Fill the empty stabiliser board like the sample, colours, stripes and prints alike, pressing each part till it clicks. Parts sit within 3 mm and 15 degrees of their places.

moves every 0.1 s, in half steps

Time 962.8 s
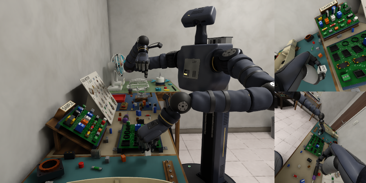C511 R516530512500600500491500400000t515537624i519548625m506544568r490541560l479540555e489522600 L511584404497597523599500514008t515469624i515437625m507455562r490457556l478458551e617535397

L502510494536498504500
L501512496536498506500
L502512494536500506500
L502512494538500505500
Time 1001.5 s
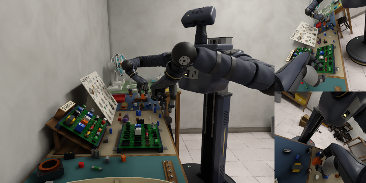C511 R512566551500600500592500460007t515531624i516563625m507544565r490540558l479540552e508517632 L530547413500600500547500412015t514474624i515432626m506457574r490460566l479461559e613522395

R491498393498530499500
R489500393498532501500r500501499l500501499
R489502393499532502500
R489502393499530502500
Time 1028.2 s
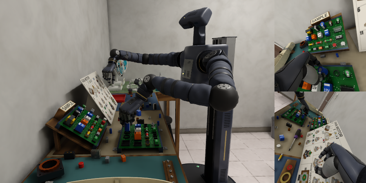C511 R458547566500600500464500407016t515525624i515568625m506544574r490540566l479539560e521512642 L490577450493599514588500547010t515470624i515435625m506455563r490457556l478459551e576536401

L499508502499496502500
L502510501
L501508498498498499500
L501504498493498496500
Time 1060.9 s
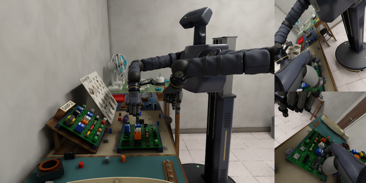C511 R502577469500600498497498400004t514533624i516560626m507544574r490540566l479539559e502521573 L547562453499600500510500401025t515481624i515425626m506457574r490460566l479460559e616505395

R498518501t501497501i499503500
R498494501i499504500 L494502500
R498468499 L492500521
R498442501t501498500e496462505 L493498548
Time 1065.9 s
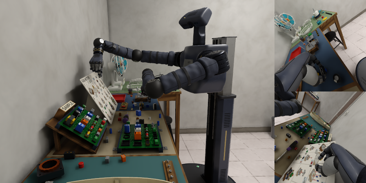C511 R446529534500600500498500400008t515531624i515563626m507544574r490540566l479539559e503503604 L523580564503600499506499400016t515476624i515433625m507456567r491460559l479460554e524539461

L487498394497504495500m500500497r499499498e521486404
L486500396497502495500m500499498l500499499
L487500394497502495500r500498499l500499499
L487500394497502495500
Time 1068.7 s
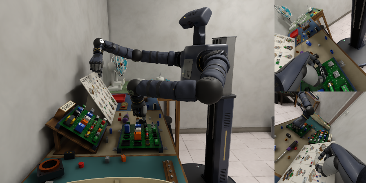C511 R446529534500600500498500400008t515531624i515563626m507544574r490540566l479539559e503503604 L511583470511599493499493400017t515476625i516433625m507456564r490458557l478459552e566530403

L510500495514500523500
L505498495510500515500t501491498i500505499
L502500499
hold
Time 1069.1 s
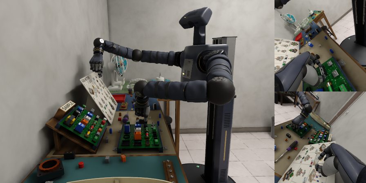C511 R446529534500600500498500400008t515531624i515563626m507544574r490540566l479539559e503503604 L512583469500600500499500400016t515475624i515432625m507456564r490458557l478459552e573530400

hold
Lt501495499i501505499
Lt500498500i500502500
Lt500501500i500499500
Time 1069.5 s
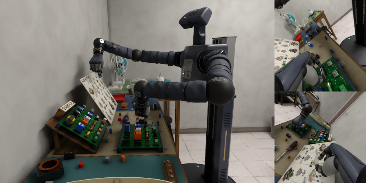C511 R446529534500600500498500400008t515531624i515563626m507544574r490540566l479539559e503503604 L512584469500600499499499400017t515475624i515432626m507456564r490458557l478459552e573530400

Lt500502500i500498500
Lt500503500i500497500
Lt500503500i500497500
Li500497500m500500502r500501502l500501501
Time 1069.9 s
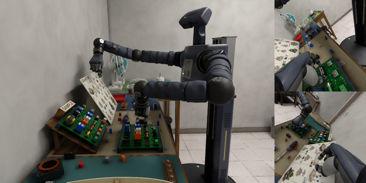C511 R446529534500600500498500400008t515531624i515563626m507544574r490540566l479539559e503503604 L512584469500600499499499400021t515478624i515429626m507456564r490458557l478459552e573530400

Lm500501506r500501504l500500503
L500498500m500500506l500501504
L500490500m500500506l500501502
L500480500m500500505r500500502l501502503
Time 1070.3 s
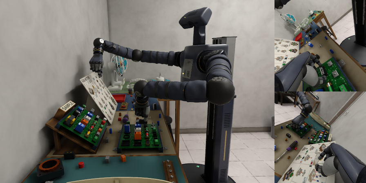C511 R446529534500600500498500400008t515531624i515563626m507544574r490540566l479539559e503503604 L512583469500600499499499400023t515480624i515427626m507456570r490459561l478460555e573530400

L500482500r500500502l501502503
L500486500l501501504
Lr500500502l500500502
Lr500500502
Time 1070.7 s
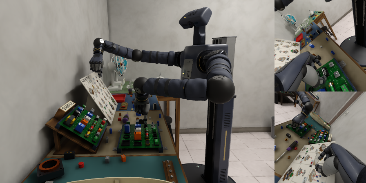C511 R446529534500600500498500400008t515531624i515563626m507544574r490540566l479539559e503503604 L512580469500600499499499400023t515480624i515427626m507456574r490459563l479461559e573529400

L500500500t500496500i500505500r500501503l500500501
Lt500488500i500513500
Lt500488500i500513500
L500502500t500493500i500507500
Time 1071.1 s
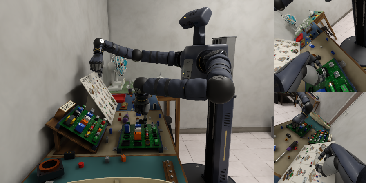C511 R446529534500600500498500400008t515531624i515563626m507544574r490540566l479539559e503503604 L512580469500600499499499400009t515470625i515437626m507456574r490460566l478461560e573529400

Lt500496500i500503500
L500500500i501504499
Lt501494498i502508497m500500498r500500498l501499498
Lt500499500i500500499m499500500r499500500l500499500
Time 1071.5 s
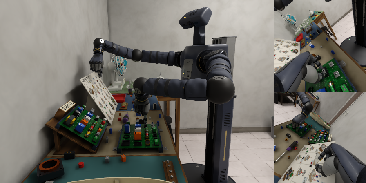C511 R446529534500600500498500400008t515531624i515563626m507544574r490540566l479539559e503503604 L512580469500600499499499400001t515466624i516443625m507456573r490460566l479461559e573529400

L500500500i499497501r500500501
L500502500r500500501l500500501
Lm500500501
L500502500
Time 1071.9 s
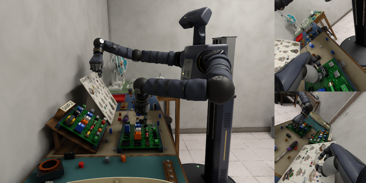C511 R446529534500600500498500400008t515531624i515563626m507544574r490540566l479539559e503503604 L512580469500600499499499400003t515466625i516441626m506456574r490460566l478461560e573529400

L500502500
hold
L502502501
L502506501
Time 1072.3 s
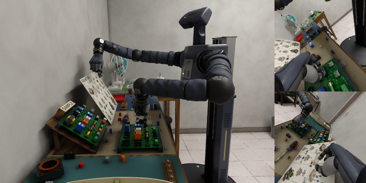C511 R446529534500600500498500400008t515531624i515563626m507544574r490540566l479539559e503503604 L512581469500600500499500400003t515466625i516440626m506456574r490460566l479461560e573529400

L500512500
L501528496
L500542494t500499500
L500544492t500498499
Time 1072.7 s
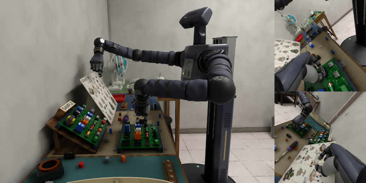C511 R447529534500600500498500400008t515531624i515563626m507544574r490540566l479539559e503503604 L512581470499600500499500400004t515468625i516442625m506456574r490460566l479461560e573530400

L500544492
Lt501497499
L500544492t501496500i500498501
L500540492t501496499i500498500
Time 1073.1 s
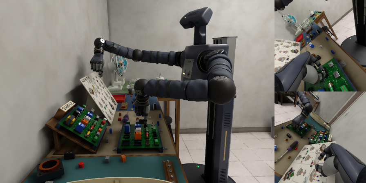C511 R447529534500600500498500400008t515531624i515563626m507544574r490540566l479539559e503503604 L512581470499600500499500400004t515468625i516442625m506456574r490460566l479461560e573530400

L500520494t500497499
L500496500t500500499i499497501
L497484518t500502500i499497501e484490504
L494474542t500506500i499494500
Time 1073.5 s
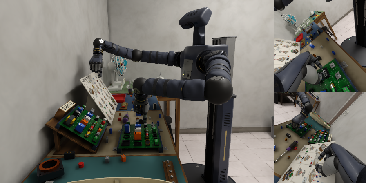C511 R446530534500600500498500400008t515531624i515563626m507544574r490540566l479539559e503503604 L511580472500600500499500400006t515468624i515439626m506456575r490460566l479461560e571529401

L490476572t500507501i500493500
L486484594
L482492601
L481496603
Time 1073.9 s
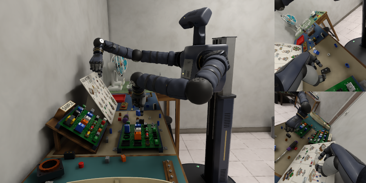C511 R446529534500600500498500400008t515531624i515563626m507544574r490540566l479539559e503503604 L508576492501600499499499400015t515474625i516432626m506456575r490460566l479461560e558531408

L482498605e425506560
L484498608
L482498607
L482502605
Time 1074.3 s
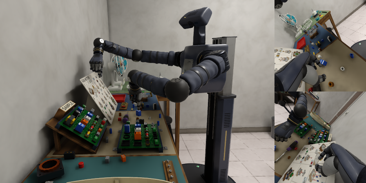C511 R446529534500600500498500400008t515531624i515563626m507544574r490540566l479539559e503503604 L504576516501600499499499400015t515475625i516432626m506456575r490460566l479461560e542533422

L482504605
L483510603e448504581
L487524590
L488534571
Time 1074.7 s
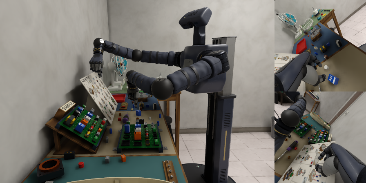C511 R446529534500600500498500400008t515531624i515563626m507544574r490540566l479539559e503503604 L500579536501600499499499400015t515475625i516432626m506456575r490460566l479461560e530535440

L494540542501502502500
L498536516
L499522502
hold
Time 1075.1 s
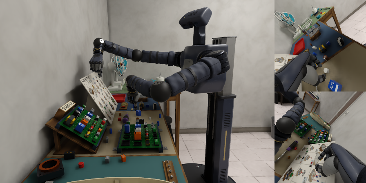C511 R446529534500600500498500400008t515531624i515563626m507544574r490540566l479539559e503503604 L499586541500600499498499400015t515475625i516432626m506456575r490460566l479461560e529539446

hold
hold
L509514498501498498500
L515528498t500494500i499505500
L511524499t500493500i500506500
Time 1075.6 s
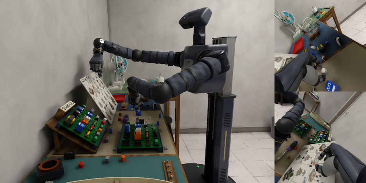C511 R446529534500600500498500400008t515531624i515563626m507544574r490540566l479539559e503503604 L501589541500600500499500400014t515474625i515433626m506456575r490460566l479461560e530541445

L504514499t500493500i500506500
Lt500494500i501507500
Lt500499499i500502499
Lt501495498i501506498m500500499r500500499l500500499
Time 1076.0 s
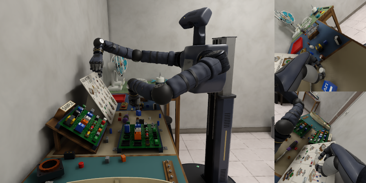C511 R446529534500600500498500400008t515531624i515563626m507544574r490540566l479539559e503503604 L501591541500600500499500400006t515468625i515438626m506456574r490460566l479461560e530542445

Lt501490497i501510497m500500497r500500497l500500497
L500498500t501488497i501511497l501500497
L500482500t501490497i501509497m500500497r500500497
L501462498500502500500t501491497i501508497m500500497r500500497l501499498
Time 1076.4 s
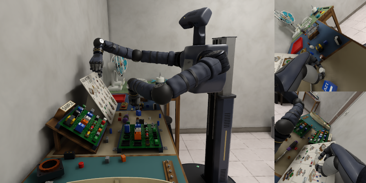C511 R446529534500600500498500400008t515531624i515563626m507544574r490540566l479539559e503503604 L501590541500600500499500400004t514467624i515440626m506456572r490460563l479461557e530541445

L504446485500510500500t501492498m500500497l501500498
L510440463500520500500t502495499i501504499m500500497r500500497l500500498
L519456435500526500500t501496499i500503499m500500497r500499498l500500498e513472454
L525478412500530500500l500499499
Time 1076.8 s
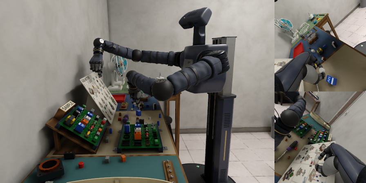C511 R446529534500600500498500400008t515531624i515563626m507544574r490540566l479539559e503503604 L504578533500600500486500401005t515468624i516439625m506456568r490460560l479460554e531535438

L527492399501532498500t501495499i500504499
L529500398501530498500i501505499r500499500
L529502400498530499500t501494498i501506498
L529502400498532499500t501493498i501507498m500500499r500499499l500500499
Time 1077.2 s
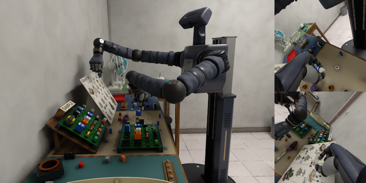C511 R446529534500600500498500400008t515531624i515563626m507544574r490540566l479539559e503503604 L510577511500600500463500407005t515468624i516439625m506456567r490459560l479459554e541535424

L529502400499532498500t501492498i501508498m500500498r499499498e547488445
L529502398499530498500i501507498e545484451
L527502398498530499500l500499499e549488454
L528504402500530500500e547490459
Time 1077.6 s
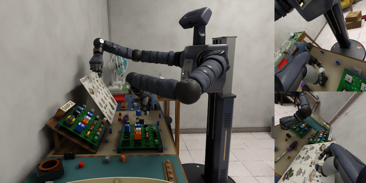C511 R446529534500600500498500400008t515531624i515563626m507544574r490540566l479539559e503503604 L516577489500600500443500418005t515467624i516439625m506456565r490458558l478459553e552532413

L524506417499526498500e541490466
L519506433499520498500
L514508452498514499500
L509510469498510499500t502494498i501506498
